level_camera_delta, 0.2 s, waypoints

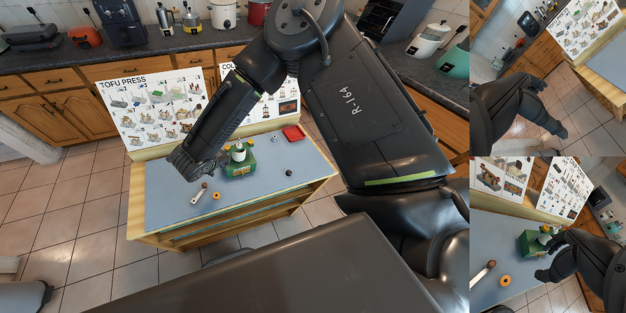R -61 462 284, 0 100 0, 44 0 90, 39, tips 12 13 105, 20 65 105, 5 65 105, -8 33 56, -18 32 50. L -545 278 45, 0 100 0, 29 0 -96, 81, tips 13 10 103, 18 -89 104, 3 -89 105, -11 -90 102, -24 -88 86. Base. Head -17 54. Camera 1464, 0 81 58, 100 0 0

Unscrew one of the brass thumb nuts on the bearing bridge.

R610470630500593499501t500500500i500500500m500500500l500500499 L499500501500500500500 B500500500 E501500
